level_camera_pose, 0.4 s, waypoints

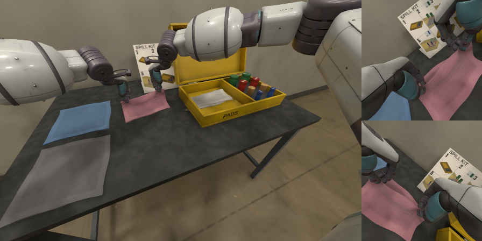R -126 330 635, 0 100 0, -55 0 84, 0, tips 22 48 152, 29 67 153, 7 61 154. L -291 359 560, 0 100 1, 19 1 -98, 0, tips 24 -54 151, 31 -73 155, 6 -68 153. Base. Head -22 42. Camera 434, 0 67 74, 100 0 0
R469583409500600500445500584000t500500500i500500500m500500500 L427590390500600501519501402000t500500500i500500500m500500500 B500500500 E500500

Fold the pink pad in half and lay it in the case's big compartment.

R471576405500600499444501583000t503530487i500484493m500488494 L428580388500600500518500402000t502474488i498523490m501508496
